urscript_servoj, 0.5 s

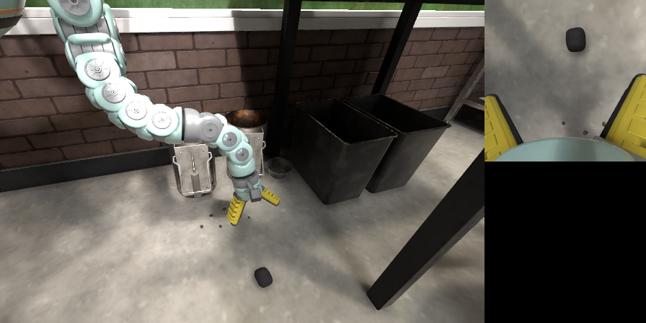R joints -7 0 20 19 21 -23 85, 537 -186 249, 17 -31 -93, -98 -15 -13, 87. Torso joints 184. Camera 378 -547 719, 25 76 -60, 95 -30 2
servoj([-0.1139, 0.0086, 0.3424, 0.3275, 0.3687, -0.4043, 1.4797])
rq_move(1)
set_torso([0.184])

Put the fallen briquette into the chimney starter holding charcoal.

servoj([-0.1067, 0.0069, 0.3466, 0.3343, 0.3758, -0.4105, 1.4824])
set_torso([0.132])
